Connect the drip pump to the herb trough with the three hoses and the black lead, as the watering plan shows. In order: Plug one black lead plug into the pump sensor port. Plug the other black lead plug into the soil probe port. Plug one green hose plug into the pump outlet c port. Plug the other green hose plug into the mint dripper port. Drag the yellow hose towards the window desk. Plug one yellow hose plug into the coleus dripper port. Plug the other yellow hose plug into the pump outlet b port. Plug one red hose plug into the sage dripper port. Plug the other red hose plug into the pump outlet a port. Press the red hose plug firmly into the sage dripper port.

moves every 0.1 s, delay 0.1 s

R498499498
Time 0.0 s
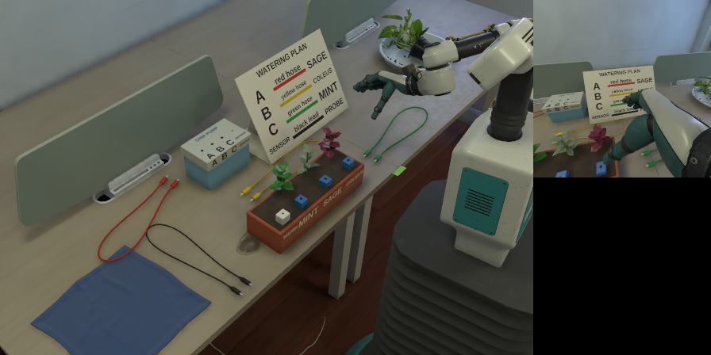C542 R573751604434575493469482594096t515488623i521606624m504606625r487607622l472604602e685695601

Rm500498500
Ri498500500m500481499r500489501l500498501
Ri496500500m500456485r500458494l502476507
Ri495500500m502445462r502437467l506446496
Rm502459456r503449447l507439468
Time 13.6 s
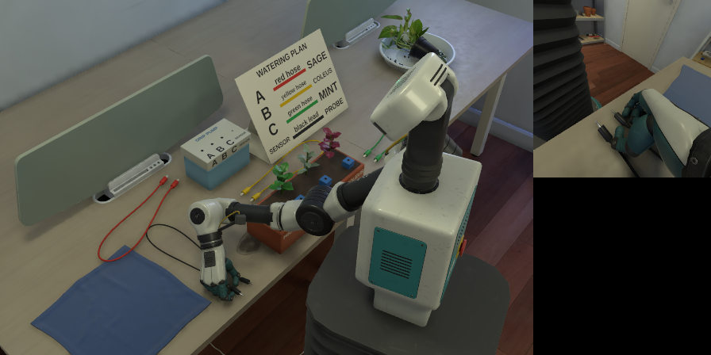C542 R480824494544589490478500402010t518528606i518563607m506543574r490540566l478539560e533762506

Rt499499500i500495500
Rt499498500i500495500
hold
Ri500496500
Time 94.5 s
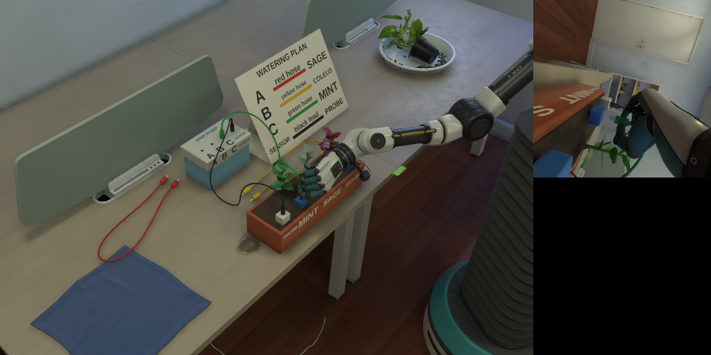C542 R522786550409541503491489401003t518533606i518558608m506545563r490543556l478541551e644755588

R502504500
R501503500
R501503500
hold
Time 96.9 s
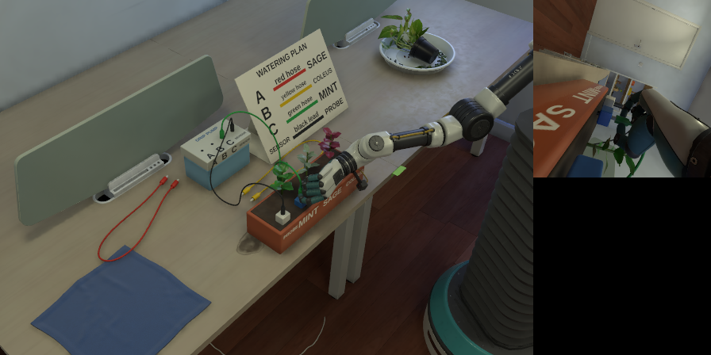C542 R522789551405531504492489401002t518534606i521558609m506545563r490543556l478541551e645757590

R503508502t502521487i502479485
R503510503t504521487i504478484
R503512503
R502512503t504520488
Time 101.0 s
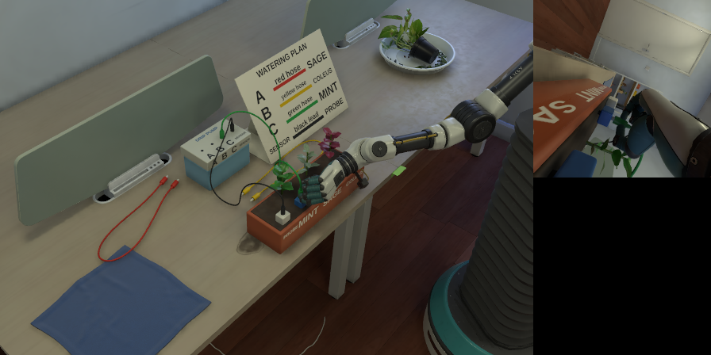C542 R522789550405531507492498400003t518532606i519555608m507544571r490540563l479539557e646756587

Ri505477483m500500497l501501498
Rm500500497r500500497l500500498
Rm500500497r500500497l500500498
hold
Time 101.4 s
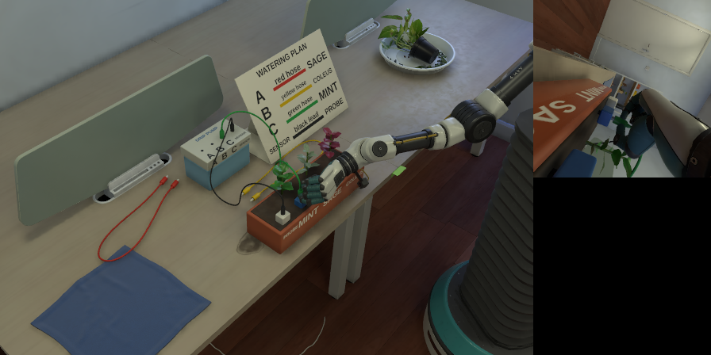C542 R522789550405531507492498400002t518533607i519555609m507544567r490540560l479540554e646756587

R502501500m500500497r500501498l500501498
R503504501
R504508502
R503511502m500501498r499501499l500501499
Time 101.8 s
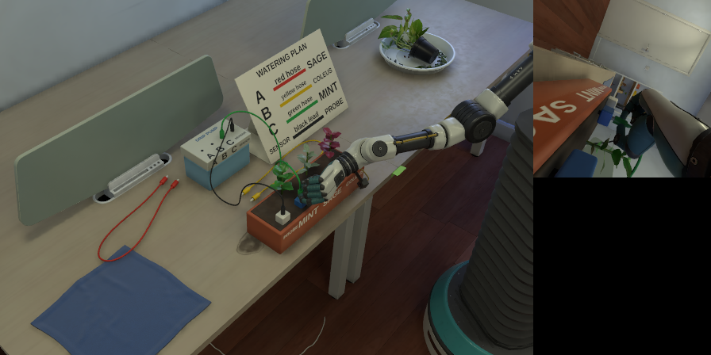C542 R523789550405531507492498400002t517533607i519556609m507544564r490541558l479541552e646757587

R503513502
R503514503
R503514503r500501499l500500499
R503514503
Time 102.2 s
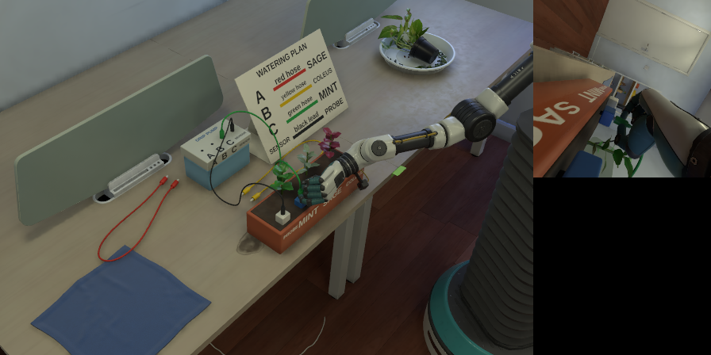C542 R523790550405530507492497400002t516534607i518556609m507545562r490542557l478542552e645756588

hold
R503513503
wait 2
R504513503
R506513503
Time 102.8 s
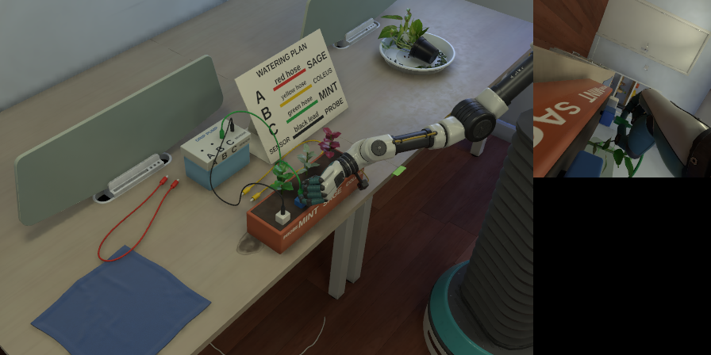C542 R523790551405530507492497400002t516534606i518556609m507545562r490542556l478542551e645756588

R506513502
R505513501
R503510501
R502509501
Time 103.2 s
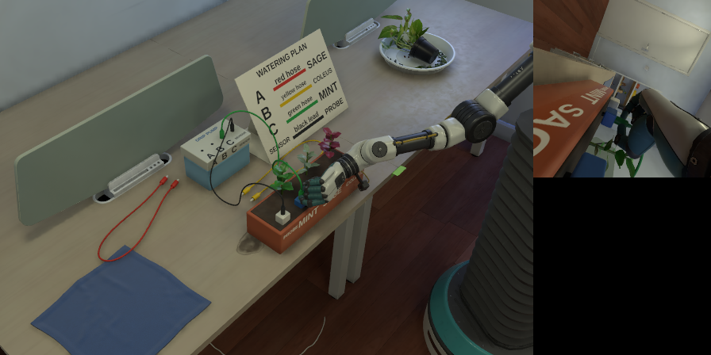C542 R523791550405530507492497400002t516534607i518556610m507545562r490542556l478542551e646757588

R502509502
R503509503
hold
hold
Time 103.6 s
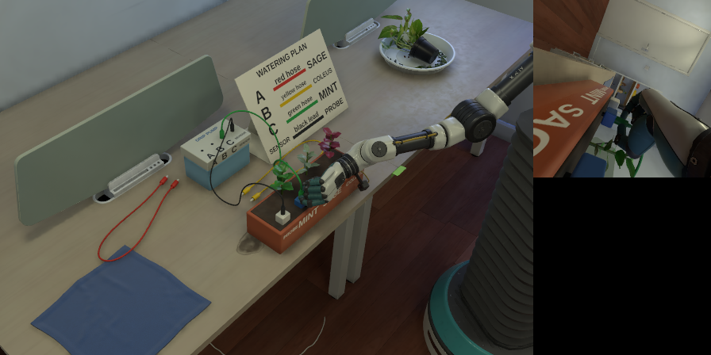C542 R523791550405530507492497400002t516534607i518556610m507545562r490542556l478542551e646756588

hold
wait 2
R502502501t504518488i505477483r500501500
R501496500t504516489i505479484
R501495500t503515490i505480486
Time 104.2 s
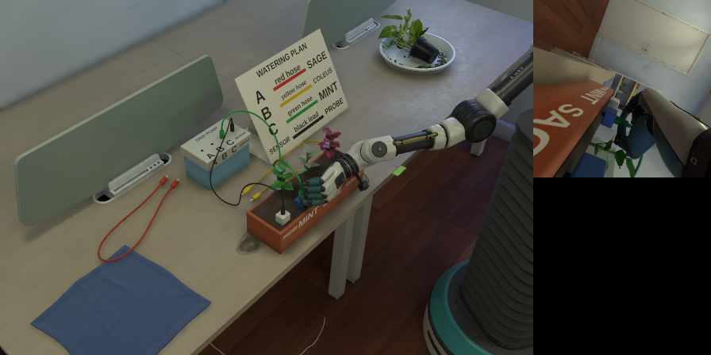C542 R523791550405530507492498400002t516534607i518556610m507545562r490542556l478542551e646757588

Rt502514491i504481487
Rt501513491i504482487
Ri504482488
Rt501512492i504483488
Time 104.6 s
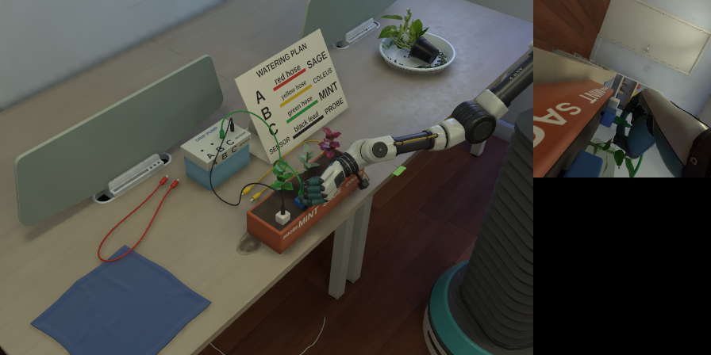C542 R523791550405531507492498400002t518533607i519556610m507545562r490543556l478542551e646757588

Rt501507497i502490495
Rt500501500i500499500
Rt500498500i500502500
R501497500t500495501i499503499
Rt499491499i499511498m500499503r500499502l500499501
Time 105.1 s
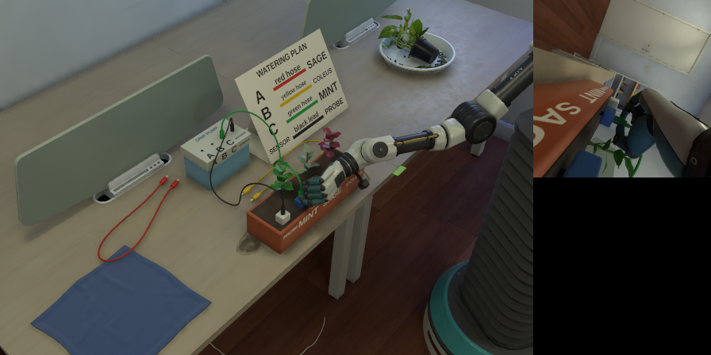C542 R523791550405531507492498400004t518532608i518558611m507545562r490543556l478542551e647757588

Rt499492499i499511497m500499507r500500504l501497503
Rt499499499i499508498m500499509r500499504l501498505
Ri500501499
R507498498t500503500i500498500m500500505r500497504
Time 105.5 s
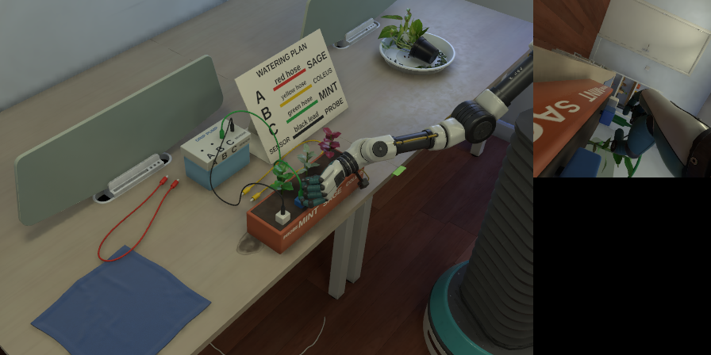C542 R523790551405531507492498400017t517524607i517569608m507544569r490542560l479539554e646757588

R517497497r500498504l500501503
R531497496r500499504
R543495496r500500502l500500502
R545483499500500499500r500500502l500500501
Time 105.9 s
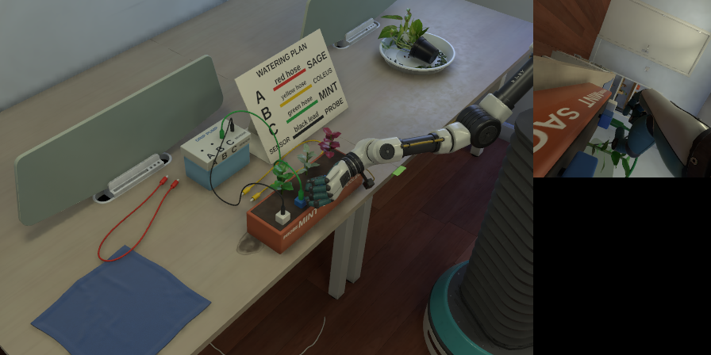C542 R528790550405531507492498400013t517527607i517567608m507544574r490540564l478540558e653762587

R535462504l500500501
R517450518500503498500l501500501
R502454537500506496500
R493466554499509493500
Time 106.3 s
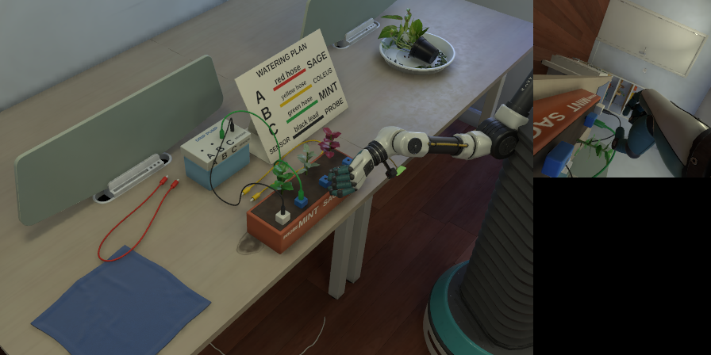C542 R542778552406533507492498400013t517527607i517567608m507544574r490540566l478540559e666770585

R490473564498511492500
R492480565497512492500
R495483566495514491500
R499489566494515490500
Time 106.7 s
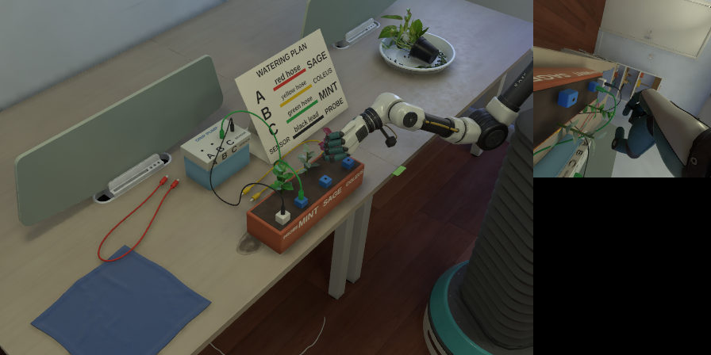C542 R539768576411542519478497402013t517527607i517567608m507544574r490540566l479540559e660771598

R502493566492517490500
R505500566491520489500
R507506563490522489500
R509516560490524488500
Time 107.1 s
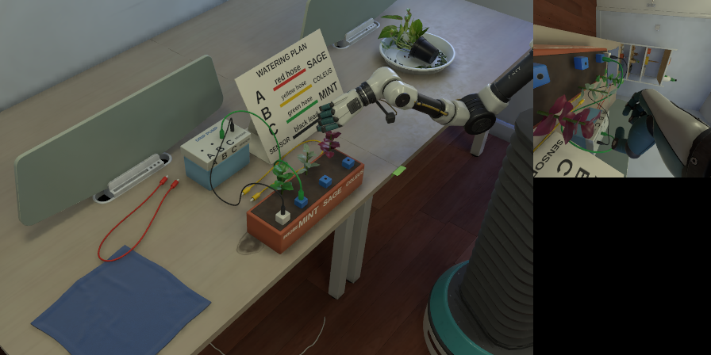C542 R539767602424557532456492410013t517527607i517567608m507544574r490540566l479540559e657770616

R510525556490524488500
R509533551492525489500
R509541547494525490500
R508548542496523491500
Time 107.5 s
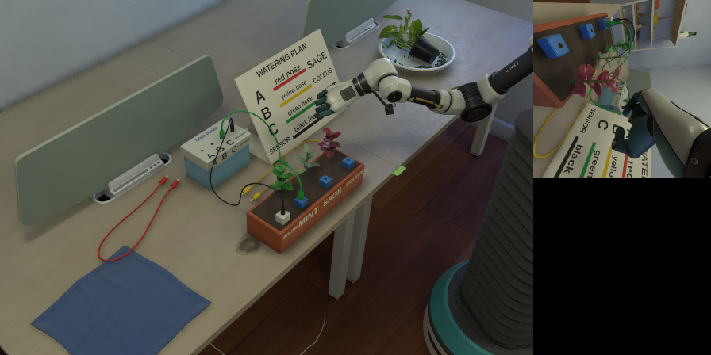C542 R544777626447572544429490430013t517527607i517567608m507544574r490540566l479540559e659769628

R508553537498521493500
R507554530500517494500
R507550521501512495500
R506541511502506497500
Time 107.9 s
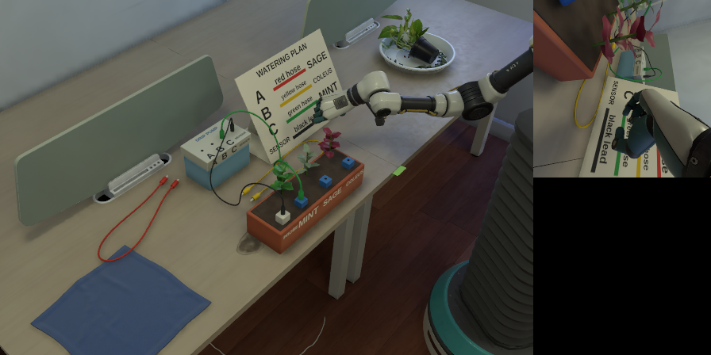C542 R547797642470579553411497454013t517527607i517567608m507544574r490540566l479540559e661769629

R505530504
R504517500
R503507499500500500500
R502501499
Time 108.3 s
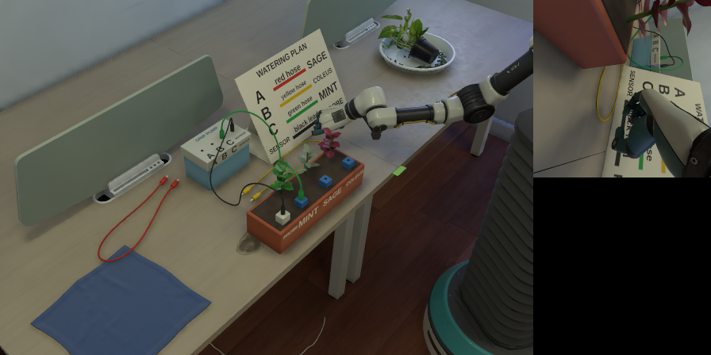C542 R549811645475579556409500459013t517527607i517567608m507544574r490540566l479540559e662770627

hold
hold
R499512502
R497525504501500501500
R498528503
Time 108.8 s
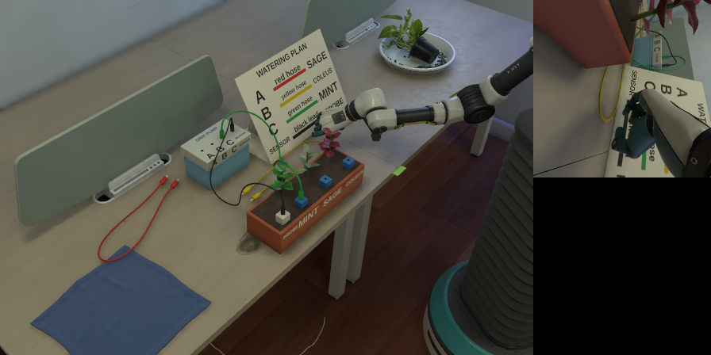C542 R549813645475579556409500459013t517527607i517567608m507544574r490540566l479540559e661770627

R500519501
R502511500500500500500
R502508500
R501503499
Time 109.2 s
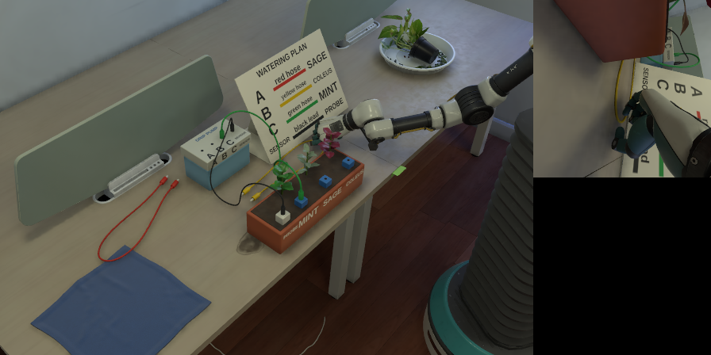C542 R548822646475579557409500459013t517527607i517567608m507544574r490540566l479540559e660770625

hold
hold
Rt501505500i501495500
hold
hold
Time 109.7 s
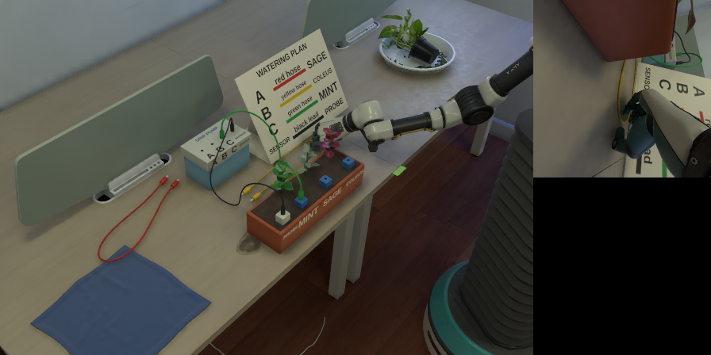C542 R548823646475579556409500459012t517528606i517566607m507544574r490540566l479540559e659770624

Ri500496500
Ri500496500
Rt500498500i500496500
Rt500496500i500496500
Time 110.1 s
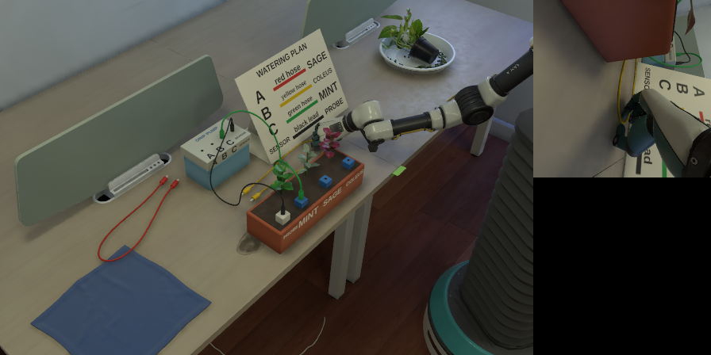C542 R548823646475579556409500459005t517532606i518561607m507544574r490540566l479540559e659770624

Ri500496500
Ri500496501
Ri500496501
Ri500496500
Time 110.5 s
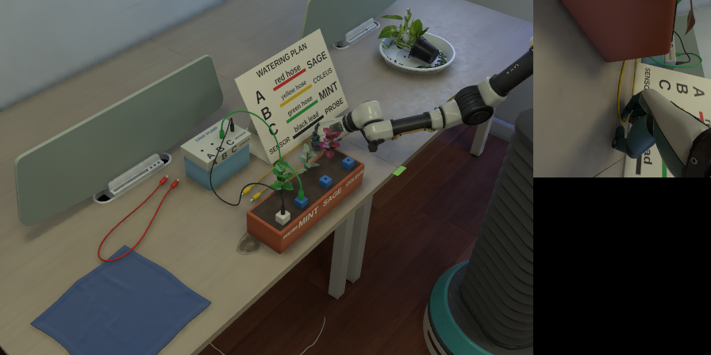C542 R548823646475579556409500459006t517529606i519556608m507544574r490540566l479540559e659770624

Ri500495500
Rt501505499i501496498m500500499r500500499
Rt501511496i502492495m500500497r500500497l500500498
Rt502515493i503489492
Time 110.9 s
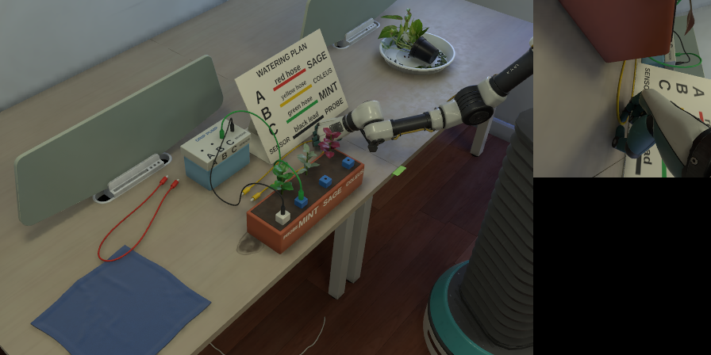C542 R548823646475579556409500459002t518531606i519552607m507543573r490540566l479540559e659770624

Rt501512494i502490494m500500497r500500497l500500497
R505498500t501512495i502490495m500500497r500500497
R511494500500501500500i502489495m500500497r500500497l501501498
R521491500500503500500t501513494i502488494m500500497r500500497l501501498
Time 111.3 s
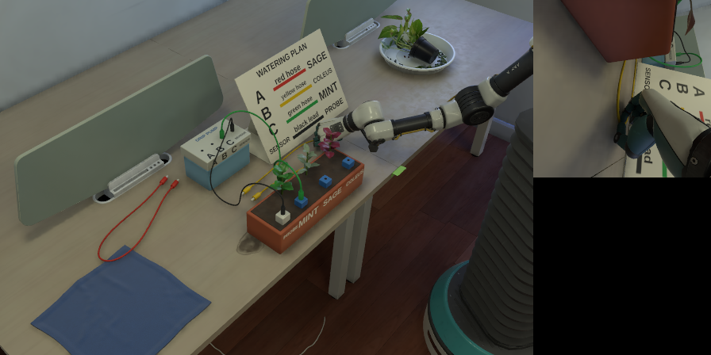C542 R549823646475579556409500459000t518535605i520550606m507544569r490540562l479540556e660770625

R529489501500504500500t501512494m500500497r500500497l500501498
R537490502501505500500t501509496i502492495m500500497l500500498
R543493504501506500500t501511495i502491494m500500497r500501497l500500498
R549497505500507500500t501512494i502490493l500501498
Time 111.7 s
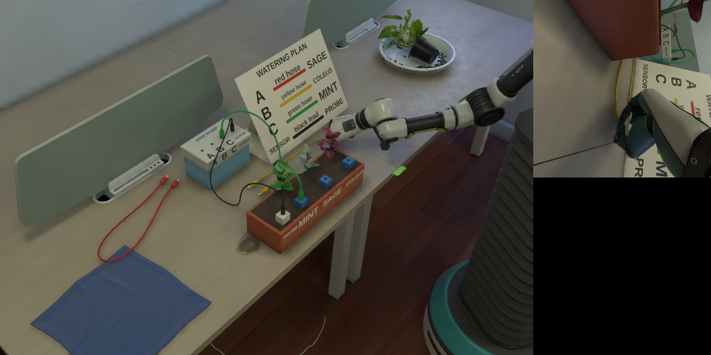C542 R561820647478579558407500464000t518535607i519549607m507544565r490540559l479541553e670774629

R550498508500508500500t502514493i503488492m500501498
R549498510500508500500t502515492i503487491r499501499l500501499
R548498512500507500500t502516491i503486490
R548498513500507500500r500502499l500500499
